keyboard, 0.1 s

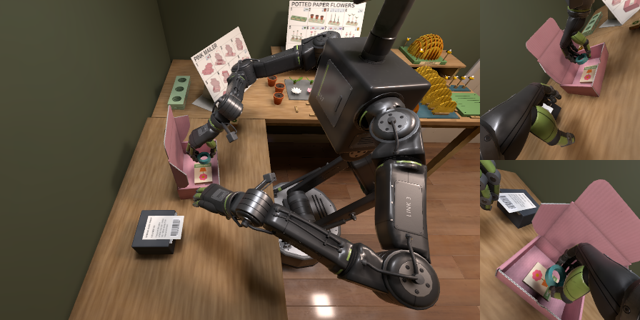R -122 633 531, -3 100 1, -96 -2 -27, 39, tips 14 15 124, 21 70 126, 3 69 126, -12 63 122, -28 64 109. L -56 609 319, -13 99 10, 78 16 -61, 77, tips 15 -1 124, 21 -93 125, 4 -93 125, -13 -93 122, -27 -94 107. Base. Camera 1533, 2 77 63, 100 -2 0

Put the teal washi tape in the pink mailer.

R> a3 f23 s2 x15 middle 1 -1 0
